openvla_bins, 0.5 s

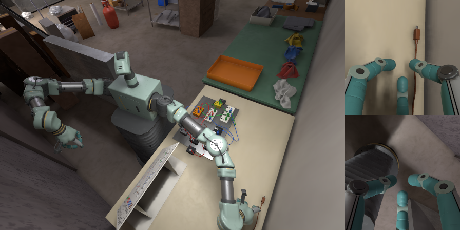R -513 160 844, 10 59 80, -89 -31 34, 23, tips 0 -19 146, 17 9 147, -17 10 147. L 370 449 744, 67 22 71, 72 -42 -55, 26, tips 0 21 147, 18 -11 147, -19 -11 146. Base. Camera 947, -10 -59 -80

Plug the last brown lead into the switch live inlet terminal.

128 128 128 128 128 128 41 128 128 128 128 128 128 128 128 128 164 117 135 108 141 85 47 128 128 128 128 128 128 128 128 128 128 128 128
